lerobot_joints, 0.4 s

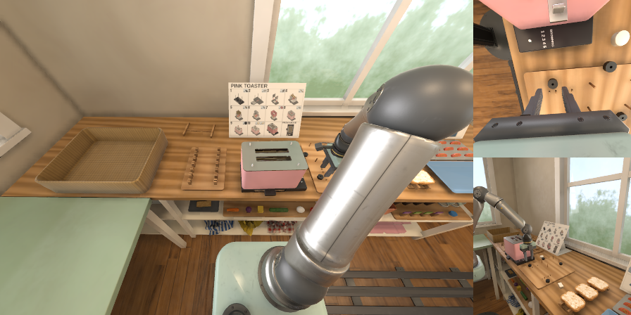R joints 29 23 -5 114 3 43 -126, 418 -251 900, 0 0 -100, 100 -1 0, 38. Torso joints 474. Base. Camera 9 150 1481, 64 0 -77, 0 -100 0
{"j1.pos": 29.2, "j2.pos": 22.6, "j3.pos": -5.4, "j4.pos": 114.5, "j5.pos": 3.2, "j6.pos": 43.0, "j7.pos": -126.1, "grip.pos": 35, "t1.pos": 473.8, "forward.pos": 0.0, "left.pos": 0.0, "turn_left.pos": 0.0}

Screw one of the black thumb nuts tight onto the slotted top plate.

{"j1.pos": 29.3, "j2.pos": 23.1, "j3.pos": -5.4, "j4.pos": 114.6, "j5.pos": 3.3, "j6.pos": 42.5, "j7.pos": -126.3, "grip.pos": 35, "t1.pos": 473.7, "forward.pos": 0.0, "left.pos": 0.0, "turn_left.pos": 0.0}
